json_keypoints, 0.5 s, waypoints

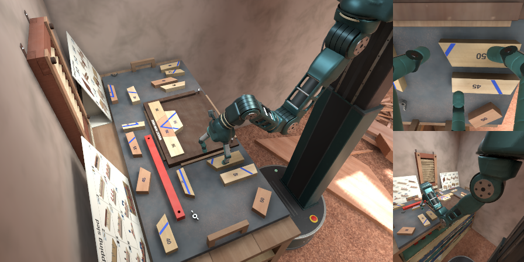R 532 8 111, 3 0 -100, -86 52 -3, 84, tips 0 -50 152, 43 25 152, -44 25 153. Base. Camera 861 545 872, -28 -63 -72, -92 40 1
{"arm": {"points": [527.9, 7.8, 230.9, 576.3, -19.2, 112.5, 487.5, 34.6, 109.5], "thumb": [0.0, -50.3, 152.4], "index": [43.5, 25.1, 152.4], "middle": [-43.6, 25.2, 152.6]}, "base": [0.0, 0.0, 0.000]}

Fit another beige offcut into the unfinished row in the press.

{"arm": {"points": [531.8, 7.8, 228.8, 579.9, -19.2, 110.2, 490.9, 34.6, 107.5], "thumb": [0.0, -49.4, 153.0], "index": [43.4, 25.5, 152.3], "middle": [-43.7, 25.6, 152.6]}, "base": [-34.0, 0.0, -0.003]}
